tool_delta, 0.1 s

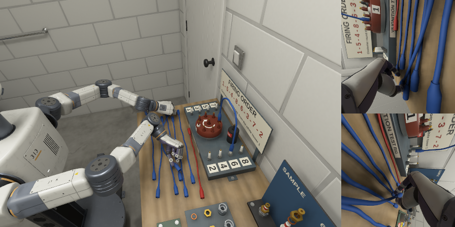R -46 721 458, 0 73 -68, 100 0 -1, 0, tips 3 32 123, 17 49 125, 6 45 62, -10 43 55, -22 42 51. L -73 741 833, 21 73 65, -96 0 30, 14, tips 13 -26 125, 15 -67 126, 6 -43 74, -10 -41 66, -21 -39 59. Base. Camera 1580, -7 67 74, 100 10 0

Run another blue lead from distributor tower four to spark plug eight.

R501501500500500500499t507516496i503485494m500500500r500500500l500500501 L503498504501500501499t503499499i500500500m500500501r500500500l500500500 B500500500
